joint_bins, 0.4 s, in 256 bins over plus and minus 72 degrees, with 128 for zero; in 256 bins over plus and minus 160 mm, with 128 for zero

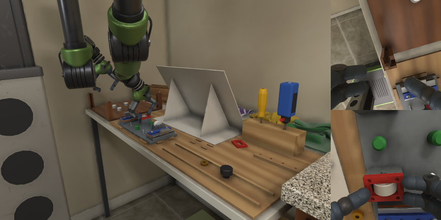R joints -69 35 42 -44 -65 -95, 367 325 51, 6 4 -100, -100 0 -6, 38, tips 0 -27 127, 12 27 128, -12 27 129. L joints 69 0 113 42 -108 104, 274 539 160, 0 0 -100, 93 -38 0, 45, tips 0 31 130, 12 -31 131, -12 -31 131. Torso joints 739. Base. Camera -107 -554 366, 54 80 -28, 82 -57 -5

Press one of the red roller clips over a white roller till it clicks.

128 126 135 129 125 125 84 128 125 128 128 131 129 128 130 128 128 128 128 128 128 128 96 128 128 128 128 128 128 128 128 128 129 128 128 128
